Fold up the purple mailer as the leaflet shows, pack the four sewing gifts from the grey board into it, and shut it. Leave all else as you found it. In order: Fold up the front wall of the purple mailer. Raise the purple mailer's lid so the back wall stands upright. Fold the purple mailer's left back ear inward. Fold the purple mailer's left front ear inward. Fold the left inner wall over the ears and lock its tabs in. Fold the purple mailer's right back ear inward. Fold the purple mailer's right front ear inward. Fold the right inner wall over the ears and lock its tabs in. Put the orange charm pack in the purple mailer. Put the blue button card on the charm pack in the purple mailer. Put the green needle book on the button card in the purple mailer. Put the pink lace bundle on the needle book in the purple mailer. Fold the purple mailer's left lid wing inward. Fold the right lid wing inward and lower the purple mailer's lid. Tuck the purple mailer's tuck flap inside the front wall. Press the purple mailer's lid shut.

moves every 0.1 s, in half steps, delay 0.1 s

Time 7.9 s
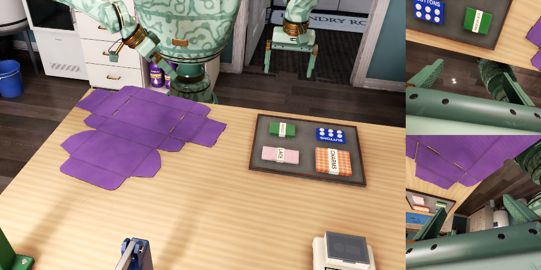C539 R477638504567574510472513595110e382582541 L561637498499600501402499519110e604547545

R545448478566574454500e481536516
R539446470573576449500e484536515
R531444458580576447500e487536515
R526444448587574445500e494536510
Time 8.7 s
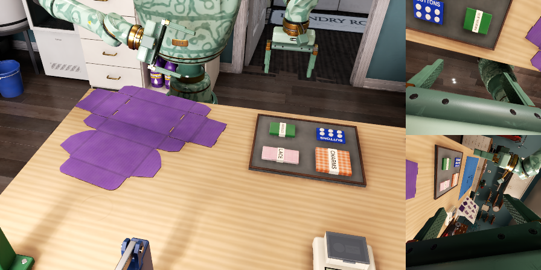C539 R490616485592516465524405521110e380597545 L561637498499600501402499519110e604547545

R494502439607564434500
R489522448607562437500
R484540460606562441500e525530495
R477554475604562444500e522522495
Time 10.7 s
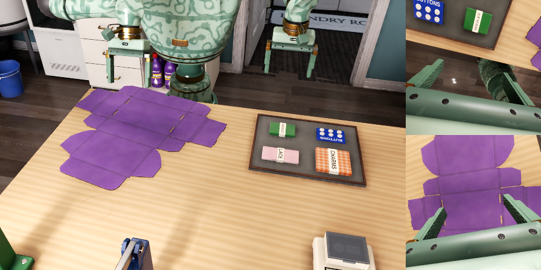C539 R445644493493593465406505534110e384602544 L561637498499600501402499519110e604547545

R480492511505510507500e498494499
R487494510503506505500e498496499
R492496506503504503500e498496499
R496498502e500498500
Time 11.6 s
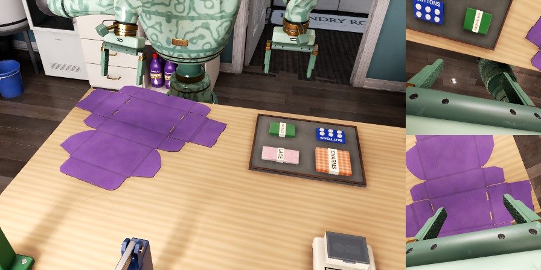C539 R440642495486594469409500541110e383601544 L561637498499600501402499519110e604547545

L518506510499506502500
L527512515497508503500
R500498503 L531520522496512505500e532536536
L526530528496518507500e537548543
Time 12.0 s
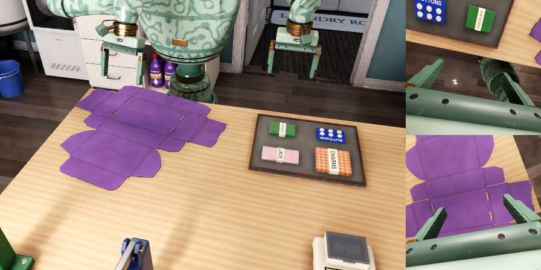C539 R440642495486594469409500541110e383601544 L566639500498600499403498524110e610553551

L514542533497524510500e539566544
L494552534497530513500e537586543
L467558535494540516500e528602535
L436560532490548521500e516616522
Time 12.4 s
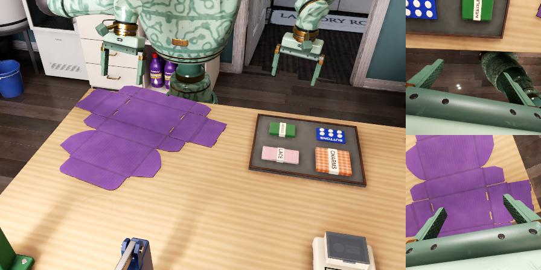C539 R440642495486594469409500541110e383601544 L566650507488599498411490544110e617571561

L404556528486556522500e499624507
L374546524482564521500e484628488
L350528518476572522500e465620467
L337510518472574523500e450606451
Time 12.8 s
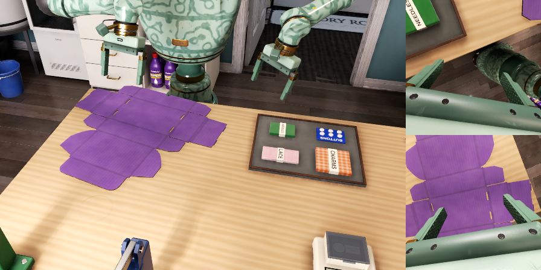C539 R440642495486594469409500541110e383601544 L543661513470595495442485580110e614599558

L334492521466576521500e439590439
L342476525463574518500e430572434
L356466529463570516500e428552433
L378464532464562511500e430534437
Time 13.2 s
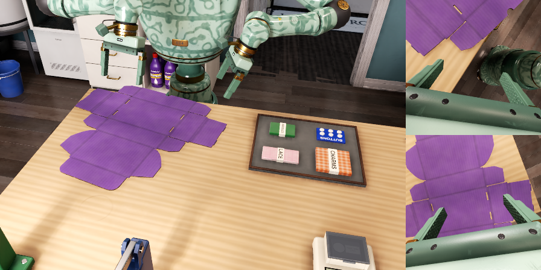C539 R440642495486594469409500541110e383601544 L507658518453588494498506600110e599616544

L399466532465554510500e436522445
L421470530472544508500e448512456
L445476524479532506500e462506467
L469484515486518504500e477502480
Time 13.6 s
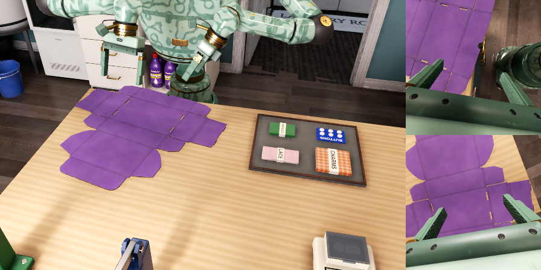C539 R440642495486594469409500541110e383601544 L486651524445583493534530589110e586619533

L489492506
L499498502
L500500500502500501500
hold
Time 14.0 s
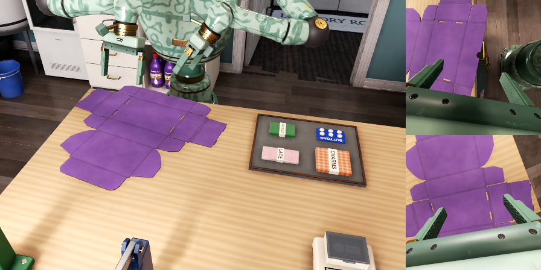C539 R440642495486594469409500541110e383601544 L483650525444582492539534586110e585619532

R500500500500500500495 L502500501500500500473
R500524500 L502512501
R502556501500500500492 L502528501500500500460
R502574501 L500536500
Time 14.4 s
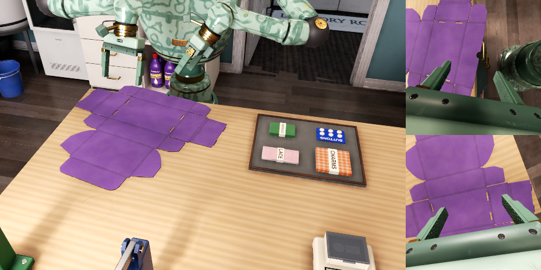C539 R440646495486594469409500541100e384605545 L483652526443582493539534586068e586621534

R499576502 L500538500500500500472
R499552502 L500538503
R500520503 L502540501498500499473
R502502501 L502538501
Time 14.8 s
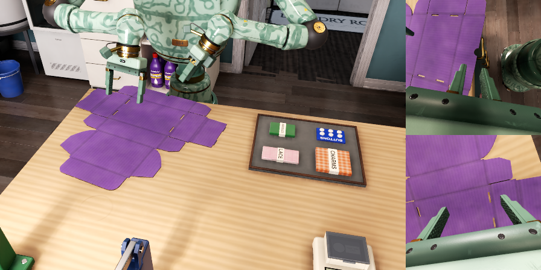C539 R440660495486594470409500541100e385612548 L483660525443582493539534586013e586624537

L502538501500500500500
L500526500
hold
hold
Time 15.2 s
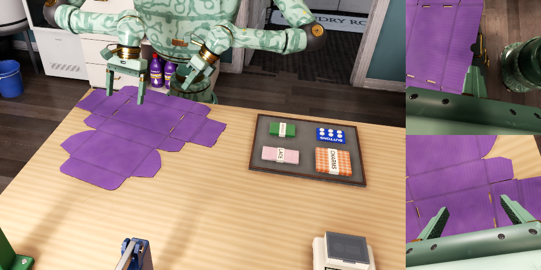C539 R440660495486594469409500541100e385612548 L483667525444582493539534586000e586626539

hold
hold
R498532499 L500500500
R498562496
R498562496
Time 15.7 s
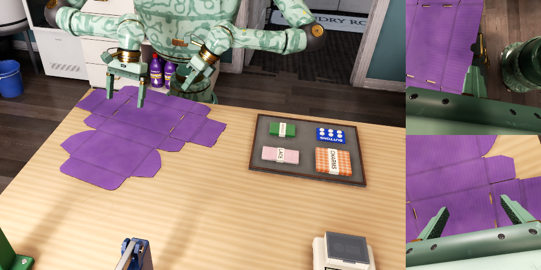C539 R440667495486594470409500541100e386616549 L483667525444582493539534586000e586626539

R500546497
R500534500
R500526503
R500516503
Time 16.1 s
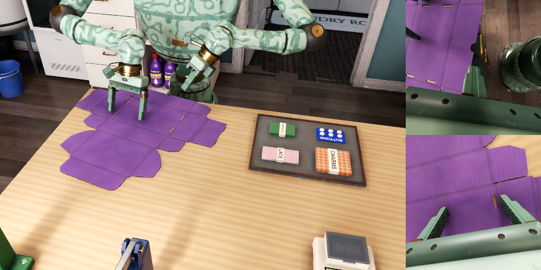C539 R440674494486594468409500541100e387619551 L483667526444582493539534586000e586626539

hold
hold
R502516494501490498500 L482514511493486502500
R505516488501480498500 L466526524489474504500
